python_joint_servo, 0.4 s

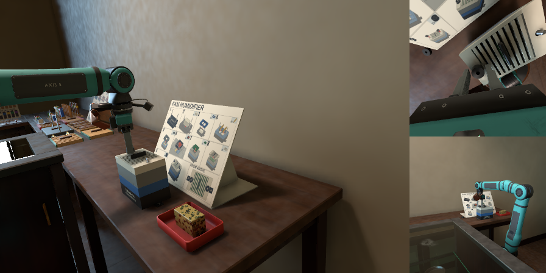R joints -14 -16 110 0 86 -150, 479 103 151, 0 0 -100, -28 -96 0, 35. Camera 250 -765 407, 50 82 -27, 84 -54 -10
arm.servo_j([-0.241, -0.282, 1.914, 0.001, 1.505, -2.613])
arm.gripper.move(0.035)

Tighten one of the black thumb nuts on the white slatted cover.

arm.servo_j([-0.241, -0.282, 1.913, 0.001, 1.507, -2.362])
arm.gripper.move(0.000)
